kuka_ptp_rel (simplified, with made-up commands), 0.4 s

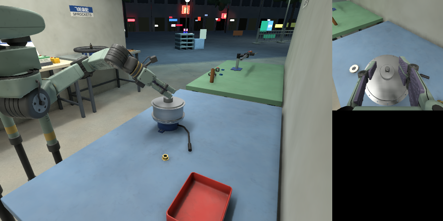R joints -100 96 67 133 118 82 -68, 659 285 978, 66 44 -61, 55 -83 0, 56. Torso joints 571. Base. Camera 851 -433 1234, -24 87 -43, 96 26 0

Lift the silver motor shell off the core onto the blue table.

PTP_REL {A1 -0.34, A2 -1.37, A3 2.36, A4 1.23, A5 2.54, A6 -0.66, A7 -0.79}
